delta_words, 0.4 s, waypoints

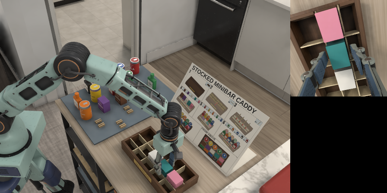R 98 953 653, -1 100 0, -81 -1 -59, 54. Base. Camera 1909, 1 67 74, 100 -2 0

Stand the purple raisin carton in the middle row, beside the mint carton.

R left 7 up 40 away 8 tipaway 0 B500500500
